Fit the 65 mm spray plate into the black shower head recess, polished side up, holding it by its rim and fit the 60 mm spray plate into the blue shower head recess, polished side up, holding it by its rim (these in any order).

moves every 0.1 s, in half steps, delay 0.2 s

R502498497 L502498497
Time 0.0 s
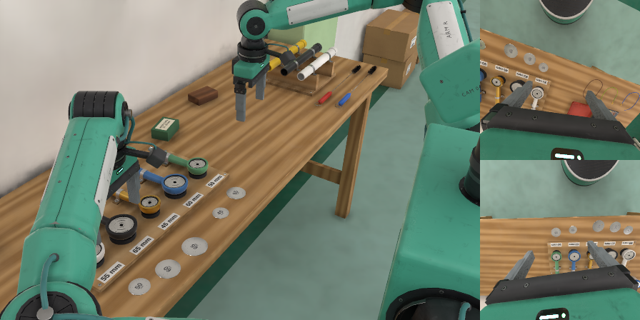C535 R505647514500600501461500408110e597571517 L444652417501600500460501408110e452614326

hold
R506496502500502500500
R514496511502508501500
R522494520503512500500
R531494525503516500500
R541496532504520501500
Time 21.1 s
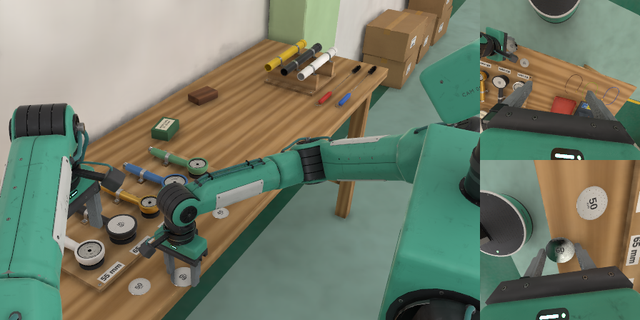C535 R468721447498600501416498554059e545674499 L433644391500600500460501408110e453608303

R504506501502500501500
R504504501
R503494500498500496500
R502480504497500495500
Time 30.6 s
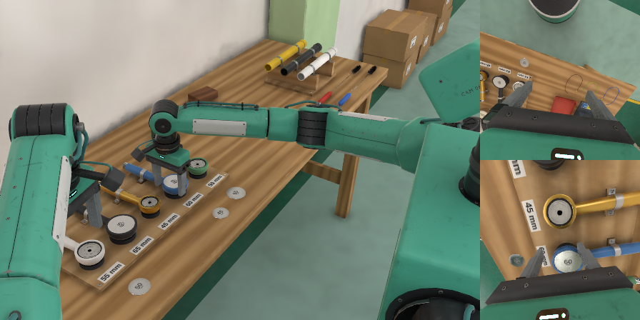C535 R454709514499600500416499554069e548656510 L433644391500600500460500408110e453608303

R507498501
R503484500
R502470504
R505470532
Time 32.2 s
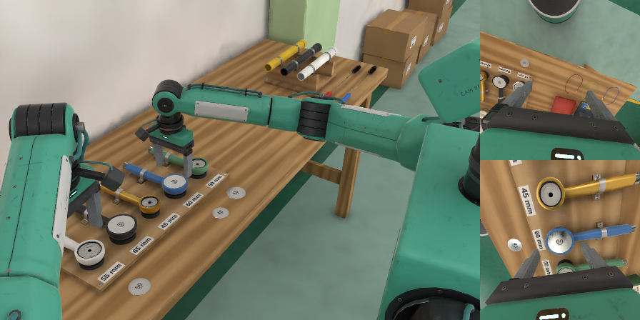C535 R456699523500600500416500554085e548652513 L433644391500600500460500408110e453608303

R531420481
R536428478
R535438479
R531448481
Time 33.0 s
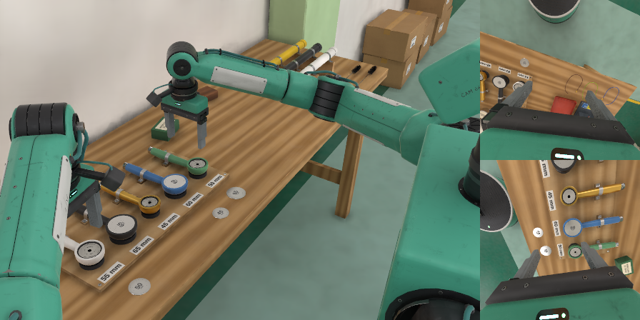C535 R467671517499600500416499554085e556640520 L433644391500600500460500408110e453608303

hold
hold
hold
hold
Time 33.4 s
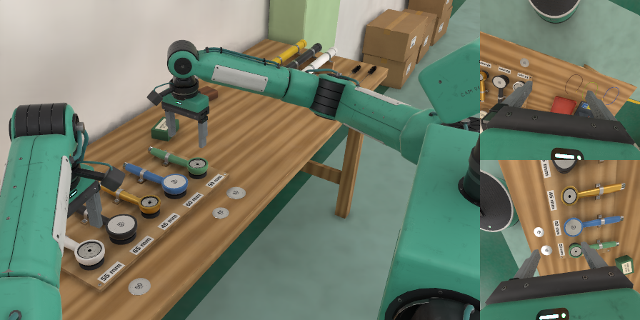C535 R467672517500600500416500554085e556641520 L433644391500600500460500408110e453608303

hold
hold
hold
hold
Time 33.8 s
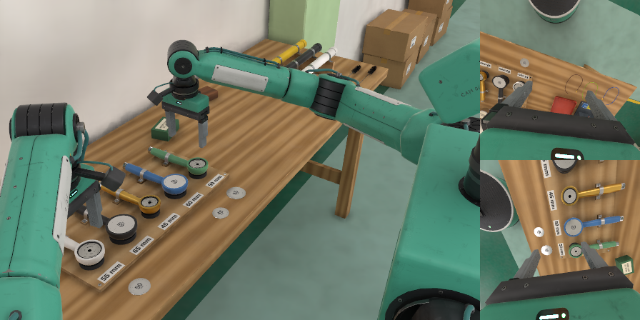C535 R467672517500600500416500554085e556641520 L433644391500600500460500408110e453608303

hold
hold
hold
hold
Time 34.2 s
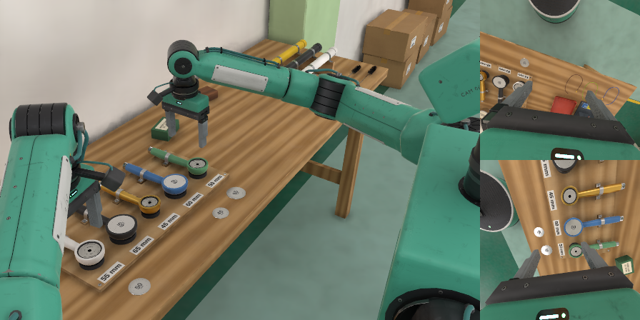C535 R467672517500600500416500554085e556641520 L433644391500600500460500408110e453608303

done
